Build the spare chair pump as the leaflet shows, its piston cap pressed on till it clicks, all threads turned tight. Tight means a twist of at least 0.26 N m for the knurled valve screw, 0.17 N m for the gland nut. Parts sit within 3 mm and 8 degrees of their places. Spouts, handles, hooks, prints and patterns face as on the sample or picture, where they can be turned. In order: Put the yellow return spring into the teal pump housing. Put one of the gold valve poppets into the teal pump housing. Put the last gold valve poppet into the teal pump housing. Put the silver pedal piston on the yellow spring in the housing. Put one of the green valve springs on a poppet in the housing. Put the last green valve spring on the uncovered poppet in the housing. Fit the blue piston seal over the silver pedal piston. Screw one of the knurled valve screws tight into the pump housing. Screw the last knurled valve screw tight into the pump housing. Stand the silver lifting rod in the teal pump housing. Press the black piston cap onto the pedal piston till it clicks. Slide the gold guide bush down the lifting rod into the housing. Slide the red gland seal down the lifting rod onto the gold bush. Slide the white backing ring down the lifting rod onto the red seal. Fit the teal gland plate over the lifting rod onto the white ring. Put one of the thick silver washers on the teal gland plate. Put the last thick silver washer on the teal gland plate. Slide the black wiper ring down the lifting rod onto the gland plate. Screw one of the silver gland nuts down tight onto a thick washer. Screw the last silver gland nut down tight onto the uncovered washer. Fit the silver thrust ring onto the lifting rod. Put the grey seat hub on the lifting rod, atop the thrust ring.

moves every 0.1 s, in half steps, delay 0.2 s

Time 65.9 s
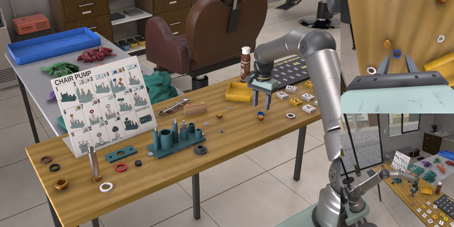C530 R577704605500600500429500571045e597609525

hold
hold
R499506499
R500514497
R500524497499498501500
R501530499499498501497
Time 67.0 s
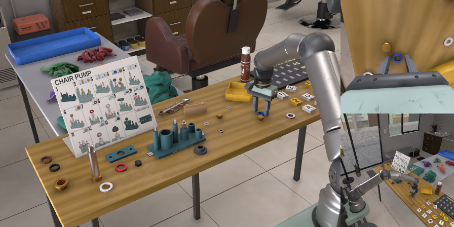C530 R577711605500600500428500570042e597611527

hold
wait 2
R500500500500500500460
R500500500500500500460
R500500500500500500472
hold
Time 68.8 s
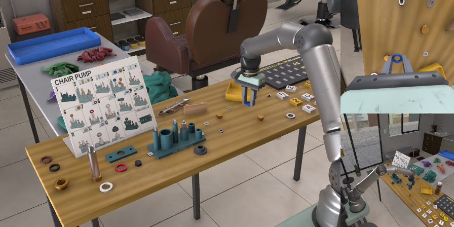C530 R560693596500600500428500570027e590601518

R410482453
R410484453
R410484453
R410486453
R410488453
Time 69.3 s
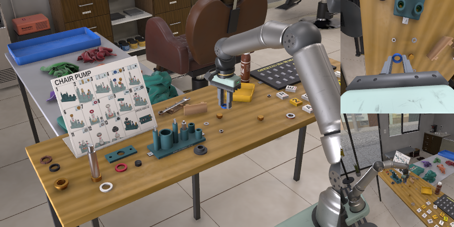C530 R535688583500600500428500570027e580597511

R410488453
R410488453
R418494455
R428500462e457510484
R448504473e467508488
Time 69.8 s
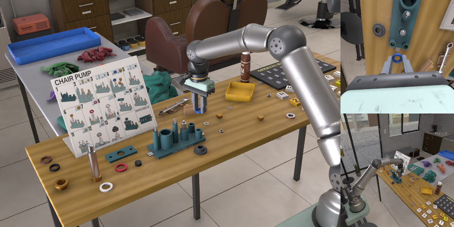C530 R510684570500600500428500570027e568598507

R468506484
R487506493
R494504497
hold
hold
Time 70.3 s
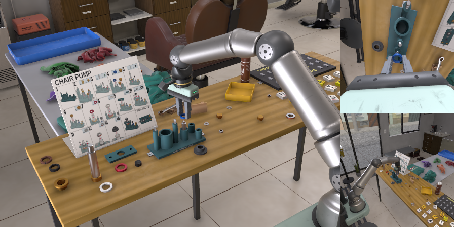C530 R498685564500600500429500570027e561600505

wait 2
R499510501
R499518501
R499522501
R500520500503500500500
R500520500
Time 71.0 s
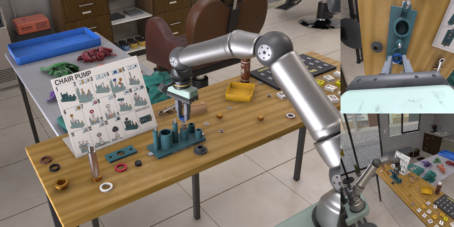C530 R497687564500600500428500570027e561601505

R500518500
R501520501
R500520500
R500526500
R500528500
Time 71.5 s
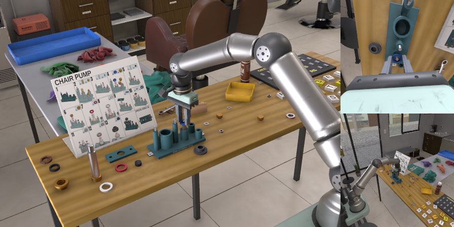C530 R497692564500600501428499570027e560602506

R500532500
R500530500
R500530500
R500530500
R500528500
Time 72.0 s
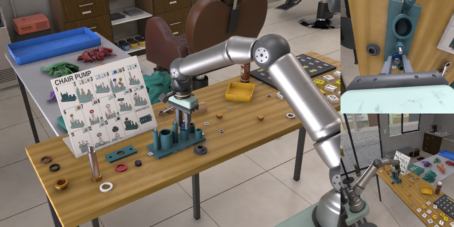C530 R497696564500600501428499570027e559603507

R500534500
hold
hold
R500526500
R500518500
R500510500
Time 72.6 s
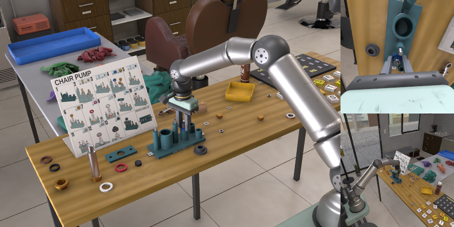C530 R497697564500600501428499570027e559604508

R500502500499502499511
hold
R499496501
R500488500
R500478500
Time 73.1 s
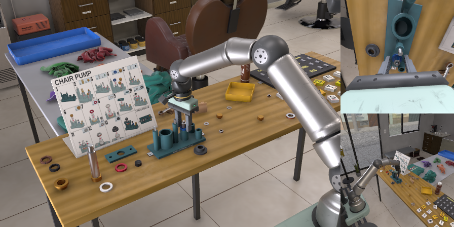C530 R497698564500600501429500570038e559604507

R503460503
R510450510
R533468535
R558494561
R570514575
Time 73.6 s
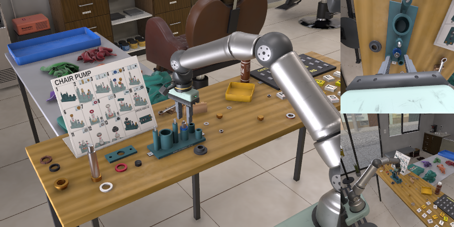C530 R499688566500600501429499570038e561602506

R570518575
R570522572
R570524572
R568528570
R564528569
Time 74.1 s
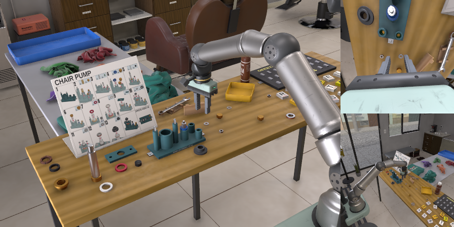C530 R518692586500600500429500570038e568606515

R555528561
R544528547
R528524529
R514518514
R504510504
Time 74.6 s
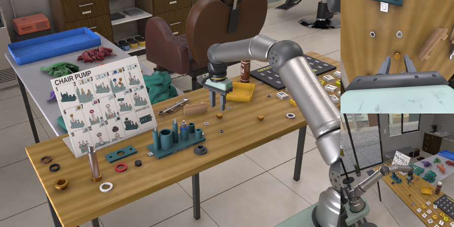C530 R533700601500600500429500570038e575615524

hold
hold
R500500500
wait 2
R500508500499500501500
R499516499
R499526499
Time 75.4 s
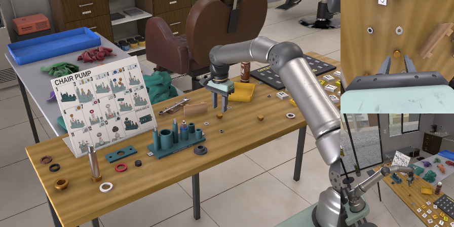C530 R534702602500600501429500570038e575617526

R500534497
R501532499
R500520500
R500508500
hold
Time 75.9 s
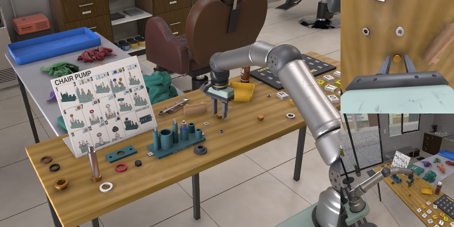C530 R534709602500600500429500570038e575619527

hold
R500500500500500500462
hold
hold
hold
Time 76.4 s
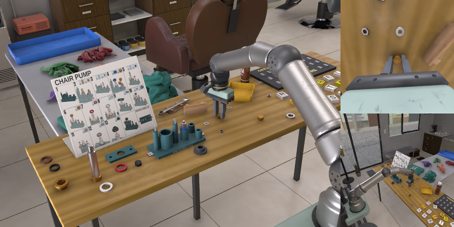C530 R534710602500600500429500570022e575620527

hold
R500492500
R497482497500498500500
R486470486500492500500
R472464474500486500500
R455460460500478500500
R445460450500472500500
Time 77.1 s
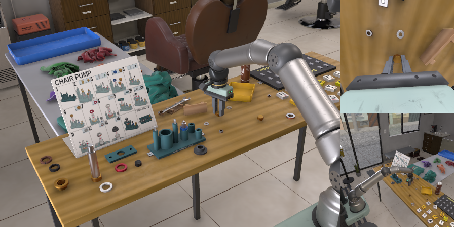C530 R532705600499600500426500567021e575618526

R438462444500470500500
R435462441500468500500
R438466444500468500500
R439470445500470500500
R448480453500474500500
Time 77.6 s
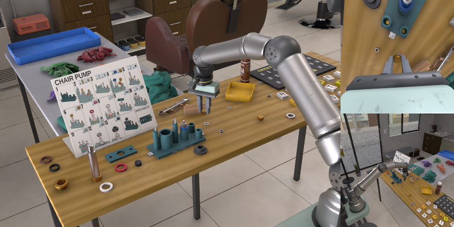C530 R516694586500600500411499545021e571609519

R458490463500478500500
R474500478499486501500
R487506488499494501500
R496506496
R499502499
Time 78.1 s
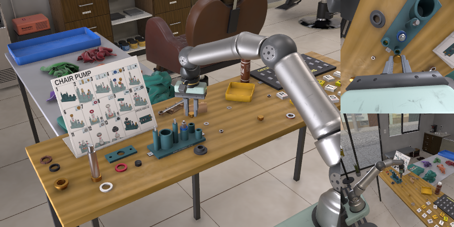C530 R505691576499600500403499526021e566606514

hold
R500500500
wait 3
R500508500
R500516500501500499500
R501526499
R501530499
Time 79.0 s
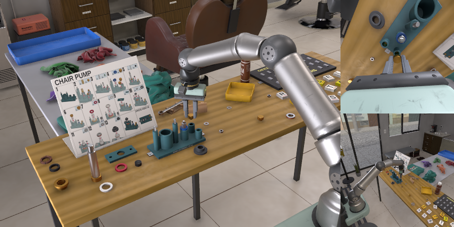C530 R504693576499600500403499526021e566607514

R500526500
R500516500
hold
R500504500
hold
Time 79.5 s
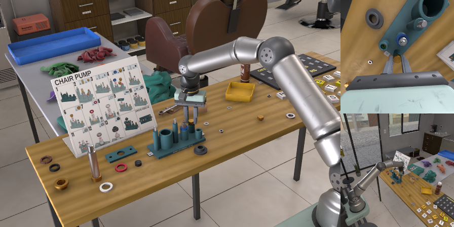C530 R505699575500600500403499526021e565609516

hold
R500504500500528500500
R500504500500558500500
R500504500500584500500
R500504500500602500500
R500504500500608500500
R500504500500610500500
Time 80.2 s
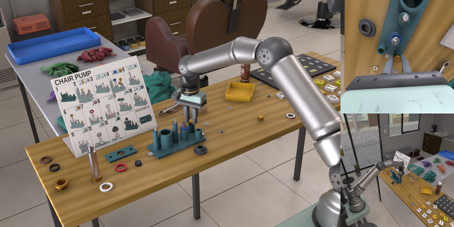C530 R505699575500600500420499560021e563608514

R500504500500610500500
R501504501500610500500
R501502501500610500500
R501502501500610500500
R500502500500610500500e471504478
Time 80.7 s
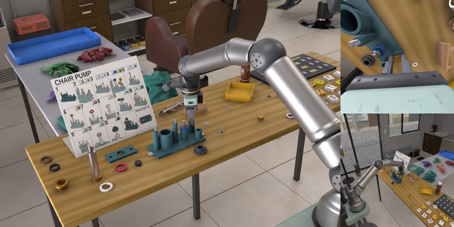C530 R505699575500600500511500599021e557607509

R500502500500610500500
R500502500500610500500
R501502501500610500500
R501502501500610500500
R500502500500610500500
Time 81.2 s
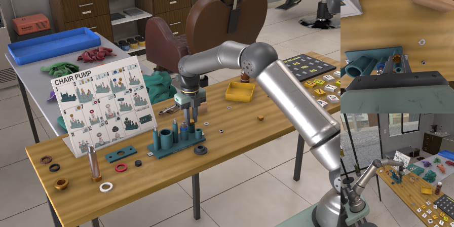C530 R505699575500600500591500541021e550608504

R500502500500608500500
R500502500500608500500
R500502500500610500500
R500502500500610500500
R500500500500608500500
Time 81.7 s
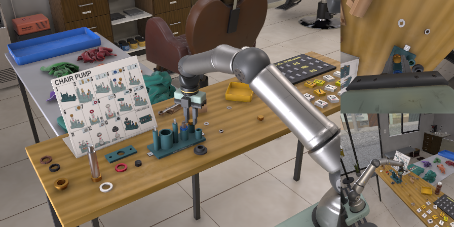C530 R504699575500600500581500442021e545610500

R500500500500608500500
R500500500500608500500
R500500500501606499500
R500500500501592499500
R500500500500570500500e481512488
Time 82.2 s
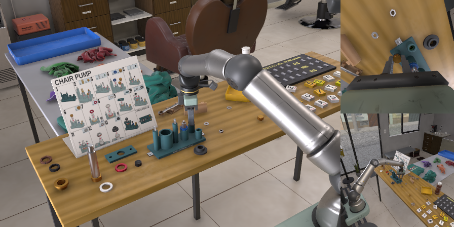C530 R504699575500600500491500400021e539613496

R500500500500540500500
hold
hold
R500500500500500500511
hold
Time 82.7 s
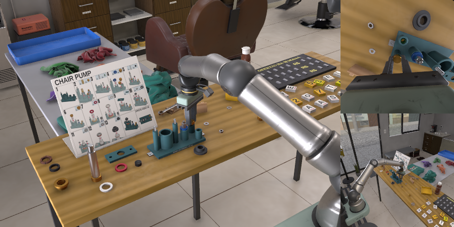C530 R504699575500600500441500419021e535615494

hold
hold
R500500500500496500500
R500500500500476500500
R501500501500454500500
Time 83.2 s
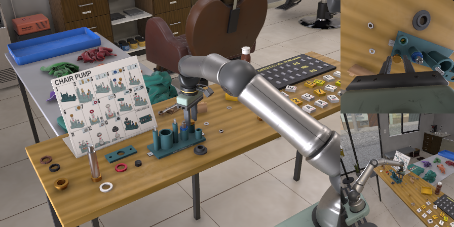C530 R504699575500600500441500419032e535615494

R501500501500426500500
R501500499500406500500
R501500499500398500500
R500500500500394500500
R500498500500394500500
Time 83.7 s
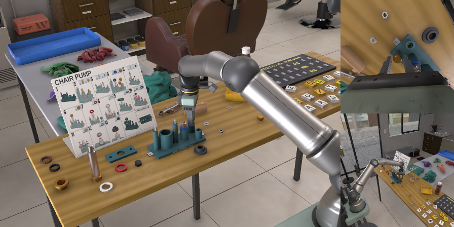C530 R505699575500600500491500400032e538613496

R500500500500396500500
R500500500500394500500
R500500500500394500500
R500500500500396500500
R500500500499396499500
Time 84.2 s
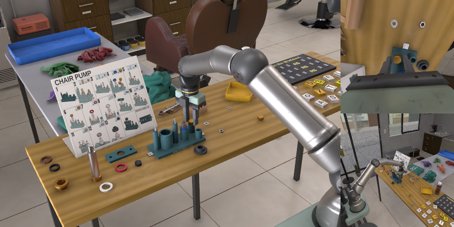C530 R505699575500600500580500439032e544609500

R500500500499394499500
R500500500500394500500
R500500500500396500500e517496511
R500500500500396500500
R500500500500394500500
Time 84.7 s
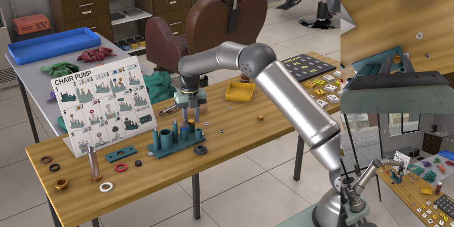C530 R505699575500600500594500535032e551608504

R501500501500394500500
R500500500499396499500
R499500499499396499500
R500500500500394500500
R500500500500394500500
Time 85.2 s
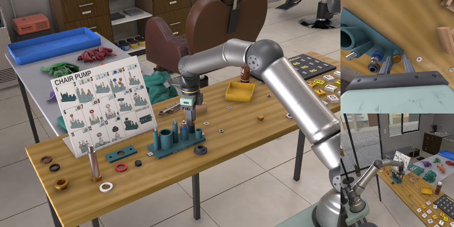C530 R505699575500600500521500598032e556607508

R500502500500394500500
R500502500500396500500
R500500500500396500500
R500500500500396500500
R500500500500394500500
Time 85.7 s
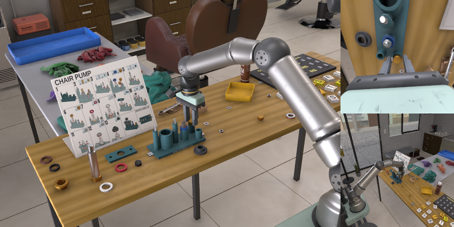C530 R505699575500600501429500570032e562608513

R500500500499394499500
R500500500499396499500
R500500500500398500500
R500500500499416501500
R500500500499442501500
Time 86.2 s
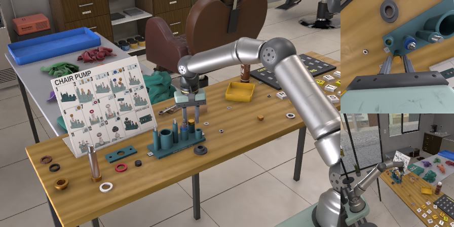C530 R505699575501600500403501477032e568610518

R500500500500470500500
hold
hold
R500500500500500500467
R500500500
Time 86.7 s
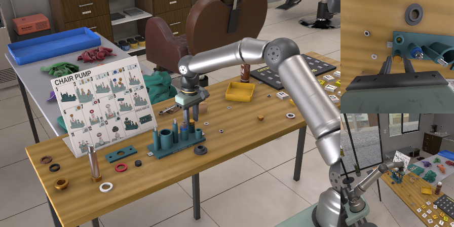C530 R505699575500600500424500435032e570611520

hold
hold
hold
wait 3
R500500500500504500500
R500500500500522500500
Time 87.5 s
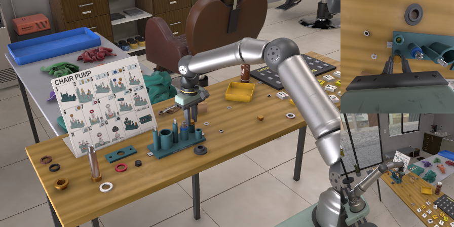C530 R505699575500600500424500435022e570611520

R500500500500546500500
R501500501500574500500e483490483
R501500501500594500500
R500500500500604500500
R500500500500606500500
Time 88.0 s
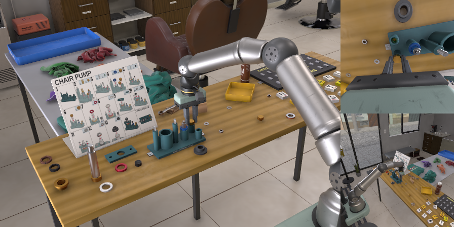C530 R505699575500600500406500465022e568610518

R500500500500606500500
R501500501501604499500
R501500501501604499500
R501500501500606500500
R500500500500606500500
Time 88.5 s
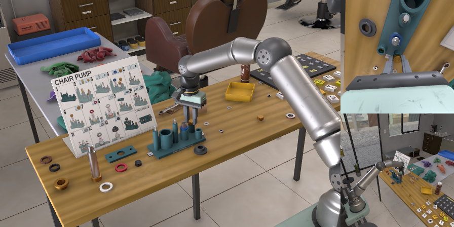C530 R504699575500600500420500559022e562608514

R500500500501604499500
R500500500501604499500
R501500501501606499500
R501500501501606499500
R501500501500606500500
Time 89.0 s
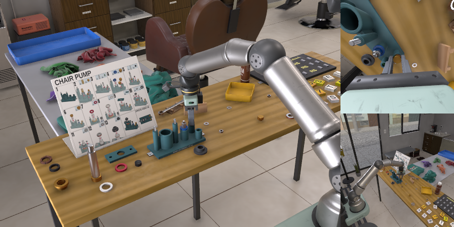C530 R504699575500600500507500600022e557607509

R500500500500604500500
R500500500501604499500
R500500500501606499500
R500500500501606499500
R500500500501604499500
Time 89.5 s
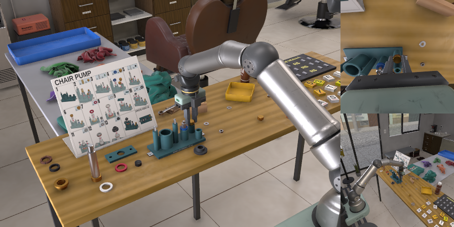C530 R505699575500600500588500547022e551608505

R500500500500604500500e473508479
R500500500500606500500
R500500500501606499500
R500500500500606500500
R500500500500604500500
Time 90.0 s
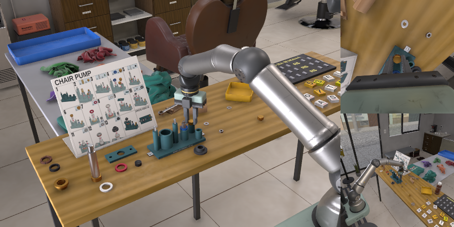C530 R505699575500600500587500451022e545610500

R500500500500604500500
R500500500500606500500
R500500500500606500500
R500500500500602500500
R500500500500582500500
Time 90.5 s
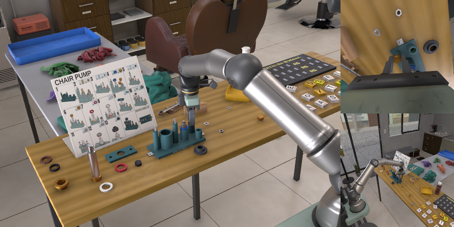C530 R505699575500600500505500400022e539612496

R500500500500558500500
R500500500500532500500
hold
hold
R500500500500500500511
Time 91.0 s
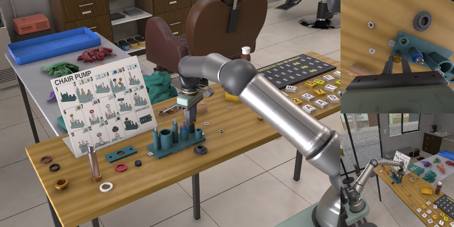C530 R505699575500600500442500419022e536615494

hold
hold
hold
R500500500500496500500
R500500500500478500500
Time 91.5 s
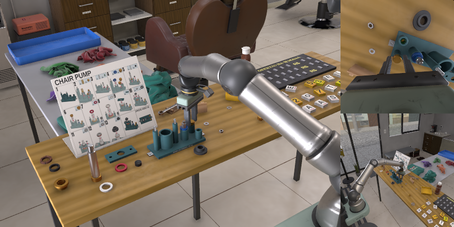C530 R505699575500600500441500419033e535615494

R501500501500454500500
R501500501500426500500
R500500500500406500500
R500500500500398500500
R500500500500394500500e516492510
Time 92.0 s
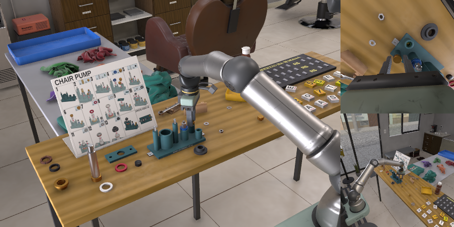C530 R505699575500600500481500402033e538613495

R500500500500394500500
R499500499500396500500
R500498500500396500500
R500500500500394500500
R500500500499394499500
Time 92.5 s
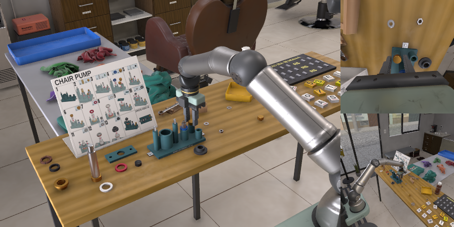C530 R505699575500600500573501431033e543610499

R500500500499394499500
R500500500500396500500
R500500500500396500500
R500500500500394500500
R500500500500394500500
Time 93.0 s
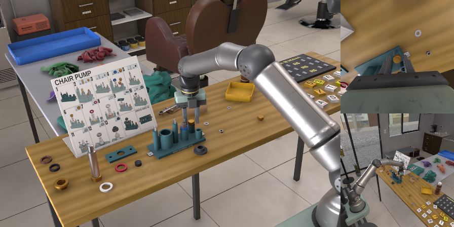C530 R505699575500600500597500525033e549608503

R500500500500396500500
R500500500500396500500
R500500500500394500500
R500500500500394500500
R500500500499396499500
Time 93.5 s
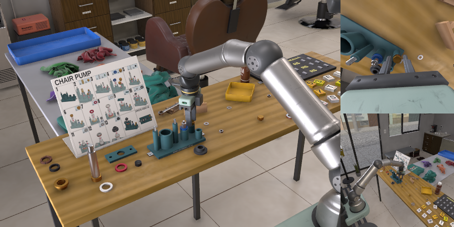C530 R504699575500600500531500595033e555607508

R500500500499396499500
R500500500500394500500
R500500500500394500500
R500502500500396500500e516502512
R500502500500396500500
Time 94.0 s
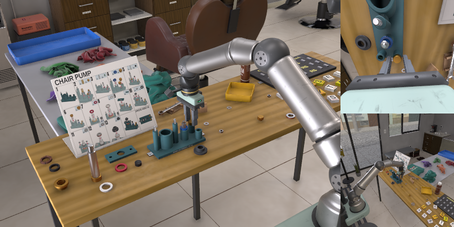C530 R504699575500600500436500577033e561608512

R500500500500396500500
R500500500500396500500
R500500500500394500500
R500500500499398499500
R500500500499418499500
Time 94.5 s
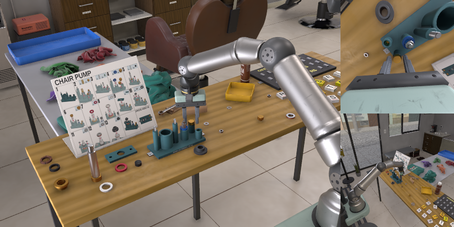C530 R505699575500600501401500487033e566609517

R500500500499440501500
R501500501499468501500
R500500500500490500500
hold
R500500500500502500467
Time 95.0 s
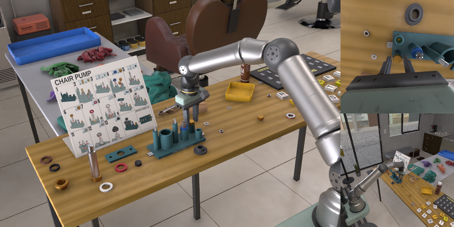C530 R505699575500600500424500435033e570611520

hold
hold
hold
R500500500500504500500
R500500500500522500500
R500500500500546500500
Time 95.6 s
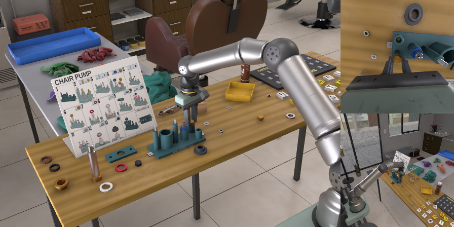C530 R504699575500600500424500435021e570611520

R500500500500574500500
R500500500500594500500
R500500500500602500500
R500500500500604500500
R500500500501606499500
